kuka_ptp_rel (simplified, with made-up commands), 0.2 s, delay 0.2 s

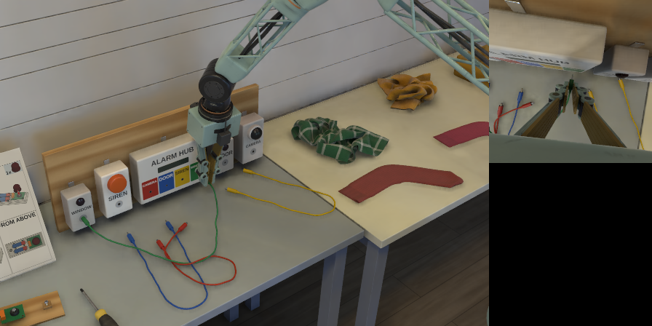R joints 61 54 88 -12 28 40, 457 -834 80, 0 -20 -98, -100 1 0, 10. Torso joints 203. Camera 1257 413 1127, -50 -66 -56, -80 59 1

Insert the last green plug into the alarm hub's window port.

PTP_REL {A1 0.22, A2 0.38, A3 -1.00, A4 0.33, A5 0.58, A6 -0.57}
GRIP(0.0)
